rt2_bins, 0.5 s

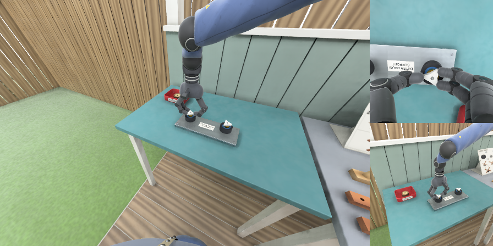R 653 90 68, 0 -1 -100, 26 97 -1, 26, tips 0 -27 157, 15 22 158, -15 22 158. Camera 137 14 455, 74 15 -65, 20 -98 0

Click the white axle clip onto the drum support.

0 128 128 135 128 128 128 237 128 128 128 128 127 128 128 128 128
